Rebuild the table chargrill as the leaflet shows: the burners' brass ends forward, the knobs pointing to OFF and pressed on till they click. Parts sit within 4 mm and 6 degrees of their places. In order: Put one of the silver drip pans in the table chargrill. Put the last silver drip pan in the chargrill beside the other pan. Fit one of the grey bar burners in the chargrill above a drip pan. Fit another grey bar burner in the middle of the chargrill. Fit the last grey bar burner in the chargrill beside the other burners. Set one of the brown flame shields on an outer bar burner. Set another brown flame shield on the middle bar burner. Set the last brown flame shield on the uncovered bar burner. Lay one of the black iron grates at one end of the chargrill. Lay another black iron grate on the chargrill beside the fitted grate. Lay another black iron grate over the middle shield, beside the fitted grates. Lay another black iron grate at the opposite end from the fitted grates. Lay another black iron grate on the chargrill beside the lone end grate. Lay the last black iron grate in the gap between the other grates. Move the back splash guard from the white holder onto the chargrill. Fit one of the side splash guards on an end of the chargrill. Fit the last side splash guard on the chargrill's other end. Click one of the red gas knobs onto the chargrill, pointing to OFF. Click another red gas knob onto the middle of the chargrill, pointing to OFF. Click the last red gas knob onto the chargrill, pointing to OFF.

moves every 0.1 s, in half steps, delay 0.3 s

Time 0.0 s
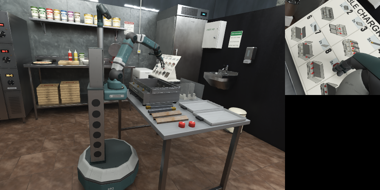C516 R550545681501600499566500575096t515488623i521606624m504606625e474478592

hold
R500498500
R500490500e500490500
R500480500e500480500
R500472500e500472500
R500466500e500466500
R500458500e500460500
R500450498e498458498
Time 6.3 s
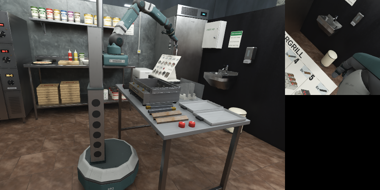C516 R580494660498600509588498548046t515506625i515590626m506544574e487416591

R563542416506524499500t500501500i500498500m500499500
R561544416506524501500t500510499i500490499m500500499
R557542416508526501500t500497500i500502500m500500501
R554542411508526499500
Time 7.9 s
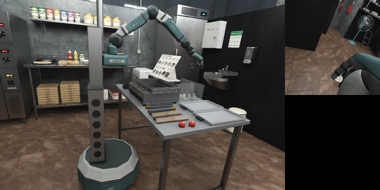C516 R621531586512596527597495475041t515508625i515586626m506544575e513432570

R505542396506524497500
R503542396506524497500
R495542397506524497500
R489542396506524497500
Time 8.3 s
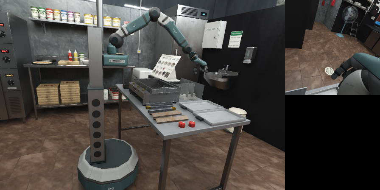C516 R623541565519594529591495458041t515508625i515586626m506544575e517437562

R483542398506524497500
R479542399506524497500
R475542399506524497500
R475540399505524494500
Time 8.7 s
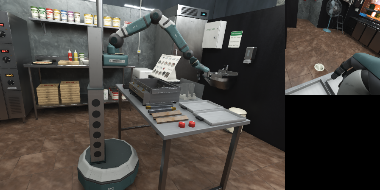C516 R622550543526592530581496442041t515508625i515586626m506544575e520442553

R473540398505524494500
R469542400507524495500
R464540404507524495500
R456540405505524494500
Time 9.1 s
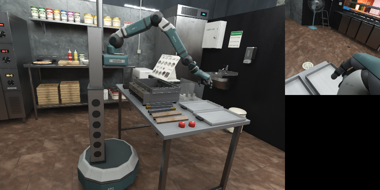C516 R618558522534589529570496428041t515508625i515586626m506544575e521448543

R452540408505524494500
R447540410505524494500
R447540410505524494500
R449540412505524494500
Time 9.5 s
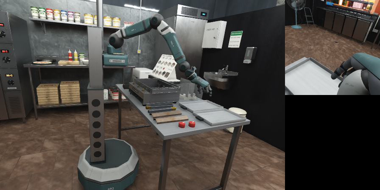C516 R610567502543587526555498417041t515508625i515586626m506544575e520453533

R454544423504520496500
R463546438502516496500
R476544461502510498500
R488536481
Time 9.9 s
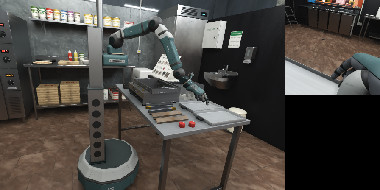C516 R600576483550584521540499408041t515508625i515586626m506544575e518459523

R495522493
hold
hold
R500500500500500498500
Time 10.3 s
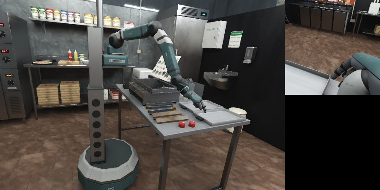C516 R596585476552583520534500406041t515508625i515586626m506544575e517467517

R500500500
R500500500500500500500
R500502500
R500518504
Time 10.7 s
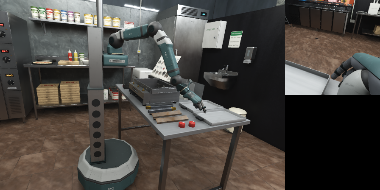C516 R596585476553583519534500406041t515508625i515586626m506544575e517468517

R499538506500498502500
R499552506
R500554504
R500546502
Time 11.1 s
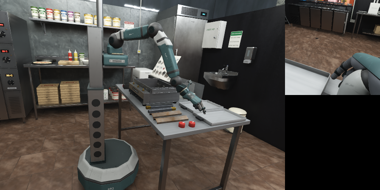C516 R596588477553583519534500406041t515508625i515586626m506544575e518469517

R500534500
R500518500
hold
R498500500
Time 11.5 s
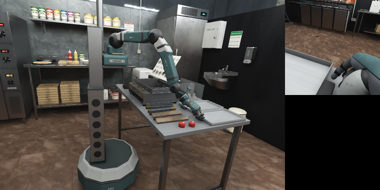C516 R596598477552583520535500406041t515508625i515586626m506544575e519479517

Rt500504500i500497500
hold
Ri500497500
Rt500503500i500496500
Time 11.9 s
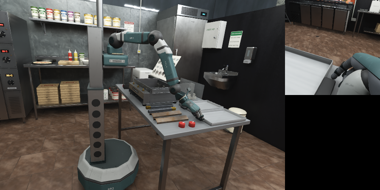C516 R596600477552583520535500406041t515508625i515586626m506544575e519481517

Ri500496500
Rt500503500i500496500
Rt500503500i500499500
Rt500504500i500501500
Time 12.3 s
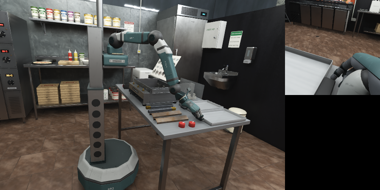C516 R596600477552583520535500406035t515513625i515581626m506544575e519481517

Rt500504500
Rt500504500
Rt500504500
Rt500506499i500493499m500500499
Rt501518496i502481497m500500497
Rt502529492i503470493
Rt502531490i503469492m500500497
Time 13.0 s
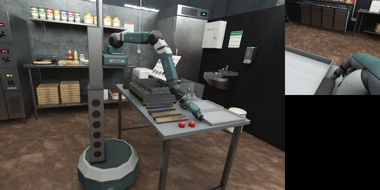C516 R596600477552583520535500406028t515519625i515580625m506544574e519481517

Rt503533490i504467491m500500497
Ri504467491m500500497
Rm500500497
Rm500500497
hold
Rm500500497
hold
Rm500500497
hold
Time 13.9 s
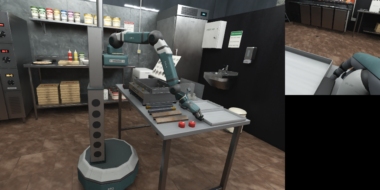C516 R595600477552583520535500406026t516520624i516578625m506544566e519481516

R502498502
Rm500501499
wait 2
Rt501517496i501483497
Rt500501500i500499500m500499500
Rt500498500i500502500
Rt500496500i500504500
Rt500491500i500506500m500500503
Rm500500506
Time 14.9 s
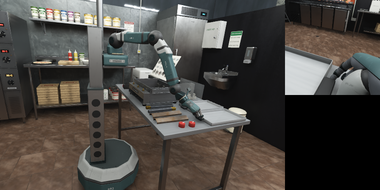C516 R596600477552583520535500406028t516519625i516579625m506545563e519481517

Rt500495500i499500500m500500506
Rt500499500i499497500m500500506
Rt500501500m500500506
hold
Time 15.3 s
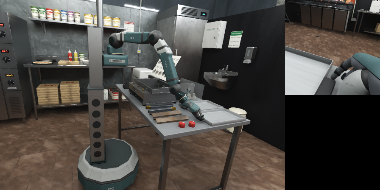C516 R596599477552583520535500406038t515512625i516585626m506544566e519481517

hold
hold
hold
hold
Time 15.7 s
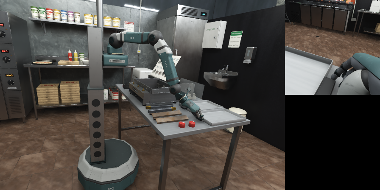C516 R596599477552583520535500406037t515511625i515583626m506544574e519481517

R498500500
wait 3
R504504496
R507508493498498502500t500504500i500495500
R505506494
Ri500495500
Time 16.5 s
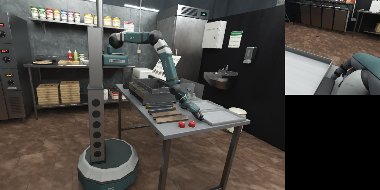C516 R595600477552583520535500406037t515511625i515583626m506544574e519481517

Rt500499500i500495500
Ri500495500
R500500498t500500499i500499500
Rt500513499i501488498m500500499
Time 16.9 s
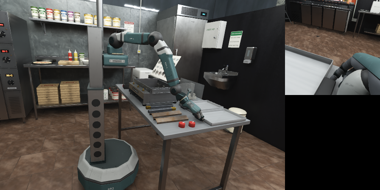C516 R596601476551584519536500407032t515513625i515578626m506544574e519483516

Rt502526495i503477494m500500497
Rt502534492i504469490
Rm500500497
Rt502534491i504467489m500500497
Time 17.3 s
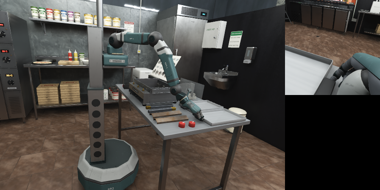C516 R596601476551584519536500407030t515514624i515574625m506544573e519483516

Rt503534491m500500497
Rm500500497
hold
Rm500500497
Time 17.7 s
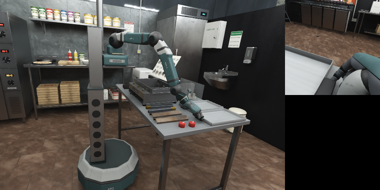C516 R597601476551584519536500407028t514515624i514574625m506544569e519483516

R498498500
R498488500m500500497
R498474498
R500462498
R498458500m500501499
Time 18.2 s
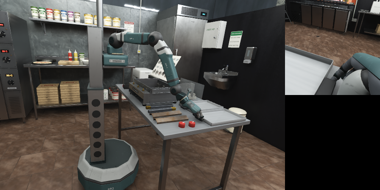C516 R596601476551584519536500407028t515516624i514574625m506544565e519483516

R500458500
R500458500502502500500
R500456500
R498454500
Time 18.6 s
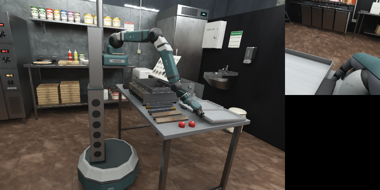C516 R596594476551584519536500407028t515515624i514574625m506544563e519476517

R496448500
R496436500
R496426500
R494418499
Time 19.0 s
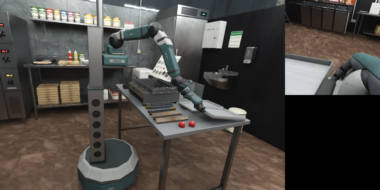C516 R596585476551584520535500406029t514515624i514574625m506545563e517468517

R492414499500500502500
R492416499
R494416499
R496414500
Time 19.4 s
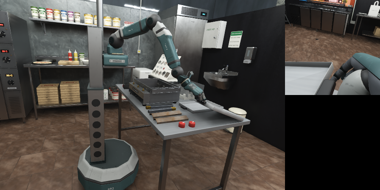C516 R595570476551584519535500406029t514515624i514574625m506545563e514455519

R498414500
R504416502
R515418508500498498500
R527420513500498496500
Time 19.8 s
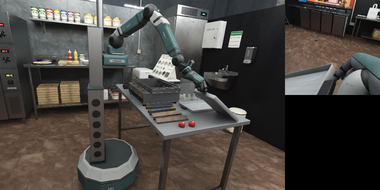C516 R593552475550584519535500406029t514515624i514574625m506545563e508441522

R542432517503500492500
R556444522505500489500
R567460527505500487500
R571470528506500485500
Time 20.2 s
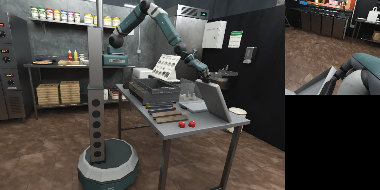C516 R596534476551584519535500406029t514515624i514574625m506545563e502432527

R565468527506500485500
R556458524505500487500
R539438526503498492500
R527426529500496496500
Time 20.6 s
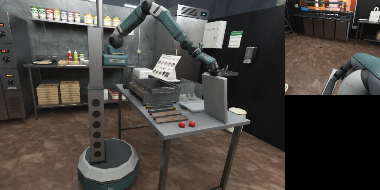C516 R610525481558578522535500406029t514515624i514574625m506545563e505433530

R526424539500492498500
R531432550500490498500
R534438556500490498500
R533444562500490500500
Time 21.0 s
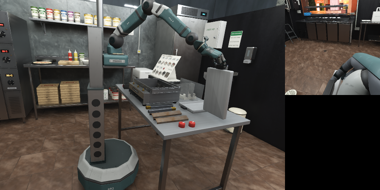C516 R619513486563574525537500407029t514515624i514574625m506545563e506431534

R524460571500488500500
R515480580500488500500
R507502581500488500500
R500516574500490498500
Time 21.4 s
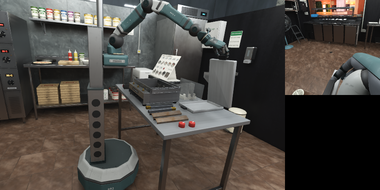C516 R626500498561574529543500410029t514515624i514574625m506545563e505428539

R495522562502492498500
R496518552502492500500
R496512538500494500500
R497506528
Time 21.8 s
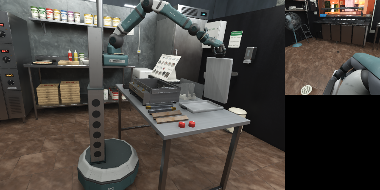C516 R628500514558574534550499414029t514515624i514574625m506545563e505426544

R498502514500498500500
hold
hold
hold
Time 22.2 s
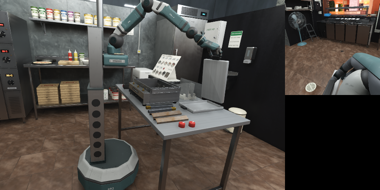C516 R627504522557574536554500416029t514515624i514574625m506545563e505425547

R498496502
hold
B504500495
B515500480
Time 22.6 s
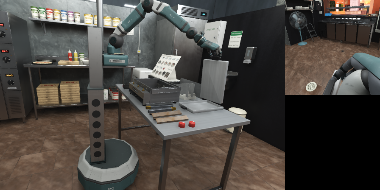C516 R627504523557574536554500416029t514515624i514574625m506545563e505425547

B529499462
R506502499 B538498450
R504502496 B539498450
B531499461
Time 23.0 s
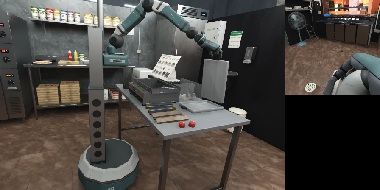C516 R628503519558574535552500415029t514515624i514574625m506545563e507425546

B516500479
R493492505 B502500492
B492500492
B485500483
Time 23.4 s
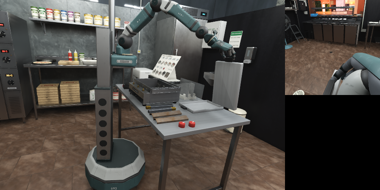C516 R637504495561574527540500408029t513515624i514574625m506545563e519425539

R500498500 B479500473
R498496498 B473501465
B466501457
R494494499 B460502451
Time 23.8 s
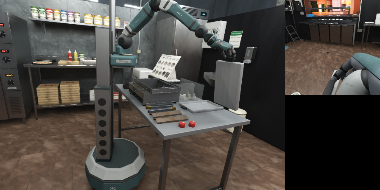C516 R632504489562574525537500407029t514515624i514574625m506545563e516425536

B455502444
R496496500 B450503439
B446503434
B442504428
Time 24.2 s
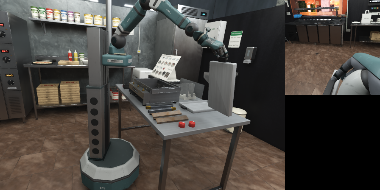C516 R607504466565574517525500403029t514515624i514574625m506545563e499425528

B439504424
R496496502 B436504422
R498496502 B434505420
B433505417
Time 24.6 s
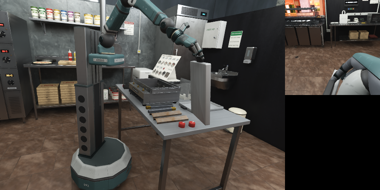C516 R562504438567574503505500400029t514515624i514574625m506545563e468425520

B433505418
B433505418
B434505418
B437505422
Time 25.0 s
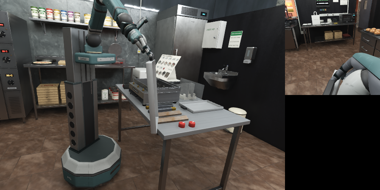C516 R500504416566574487481500402029t513515624i514574625m506545563e429425518

B438505424
B441505429
B445504434
B450504440
